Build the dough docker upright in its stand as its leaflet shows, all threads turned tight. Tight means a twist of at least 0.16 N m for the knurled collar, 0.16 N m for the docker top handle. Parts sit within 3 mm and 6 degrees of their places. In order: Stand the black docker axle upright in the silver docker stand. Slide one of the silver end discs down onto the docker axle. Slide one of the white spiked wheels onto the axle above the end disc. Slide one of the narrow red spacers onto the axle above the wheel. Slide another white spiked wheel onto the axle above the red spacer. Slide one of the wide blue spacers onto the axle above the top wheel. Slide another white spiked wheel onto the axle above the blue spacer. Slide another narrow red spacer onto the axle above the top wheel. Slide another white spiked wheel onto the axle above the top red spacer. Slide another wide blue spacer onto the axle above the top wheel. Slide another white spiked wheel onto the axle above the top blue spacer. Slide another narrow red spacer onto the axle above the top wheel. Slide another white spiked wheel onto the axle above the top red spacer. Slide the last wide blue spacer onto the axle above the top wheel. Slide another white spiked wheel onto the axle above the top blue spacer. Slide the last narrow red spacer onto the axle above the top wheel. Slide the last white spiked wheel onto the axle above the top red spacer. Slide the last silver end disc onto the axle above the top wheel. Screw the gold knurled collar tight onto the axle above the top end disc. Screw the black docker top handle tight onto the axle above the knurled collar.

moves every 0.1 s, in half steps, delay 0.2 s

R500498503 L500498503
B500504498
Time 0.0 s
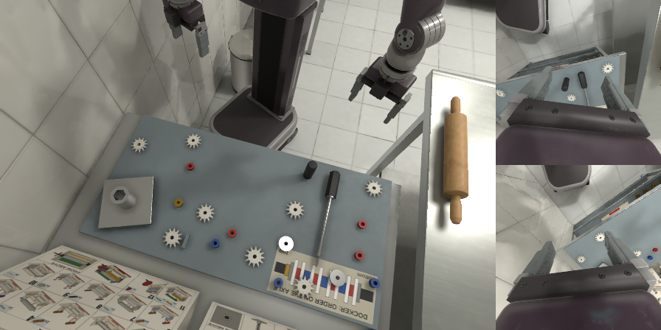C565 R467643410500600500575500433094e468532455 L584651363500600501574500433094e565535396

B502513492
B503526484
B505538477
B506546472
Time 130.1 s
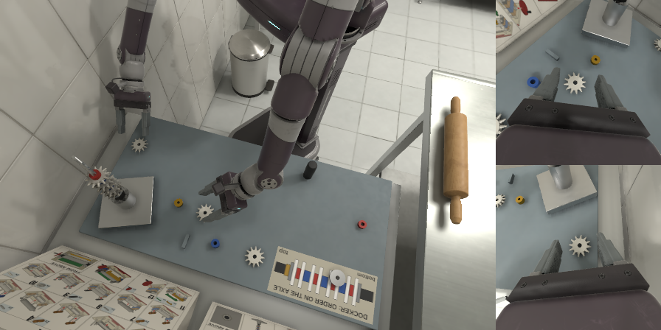C565 R416693368492567426401500511067e456601440 L475693310427567485479500598067e532593348

L500498503
hold
L499502502
L493516499500498500500
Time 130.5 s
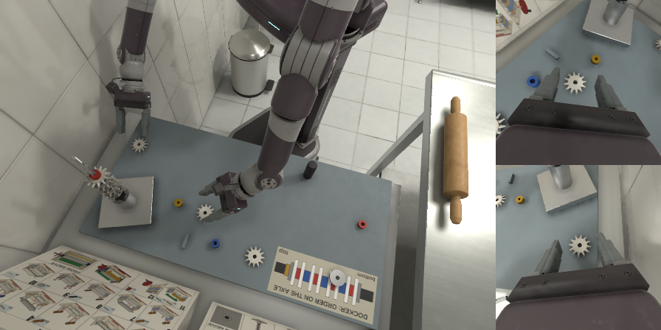C565 R416693368492567426401500511067e455601439 L475693310427567484479500598067e532593348

L486530498500496500500
L486532498
L493530499500498500500
L499522502
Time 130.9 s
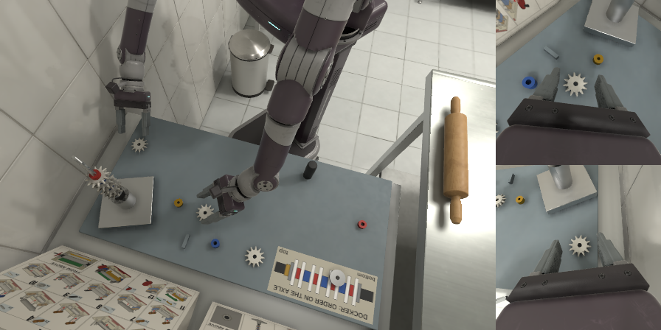C565 R416693368492567426401500511067e455601439 L473699309428567483477500597067e530599347

L500514503
L502510501
L502506501
hold
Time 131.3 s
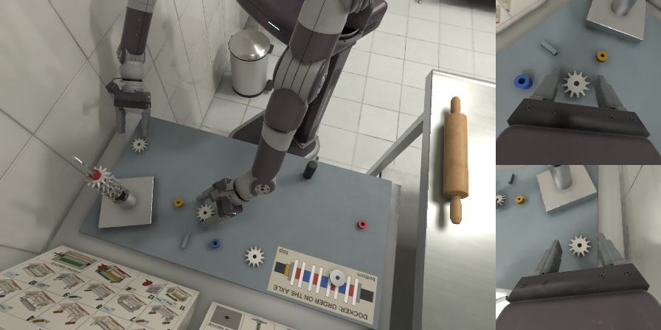C565 R417693368492567426401500511067e456601440 L472704309428567483477499597067e530603347

hold
hold
L500498503498500499464
hold
hold
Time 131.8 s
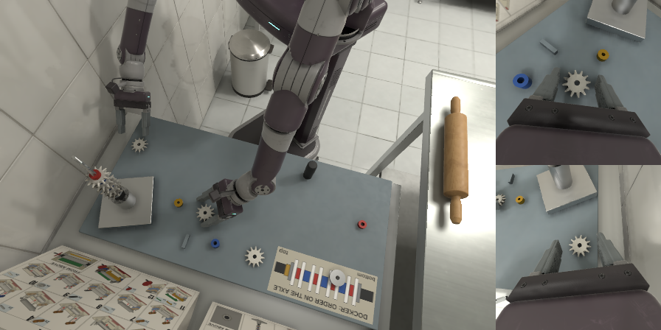C565 R416693368492567426401500511067e455601439 L472704309428567483477500597040e530604347

hold
L502486501
L500462503
L495438503
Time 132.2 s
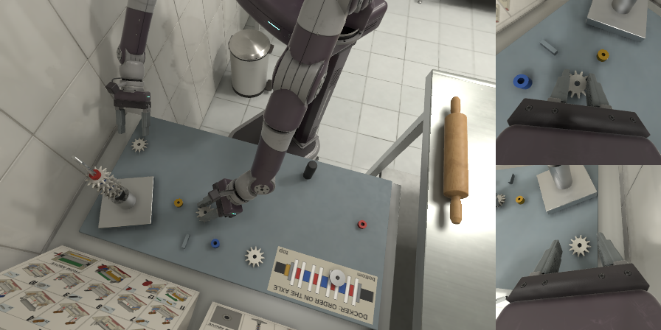C565 R416693368492567426401500511067e455601439 L472703309428567482477500597033e530603348

L484420507502502501500
L469410508502504501500
L458410512500506500500
L451410514500506500500
